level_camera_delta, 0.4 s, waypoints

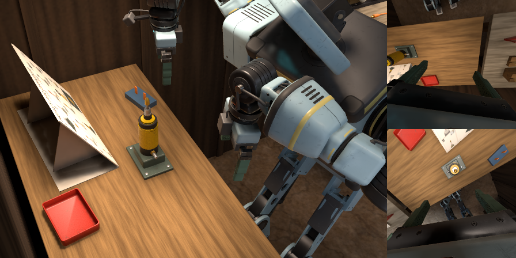R -50 703 990, 0 100 0, -16 0 99, 110. L 113 728 703, -10 100 2, 17 4 -98, 110. Base. Camera 1078, 3 68 73, 100 -4 0

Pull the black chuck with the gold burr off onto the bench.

R456568518500572500446 L490531542486593520459 B500500500
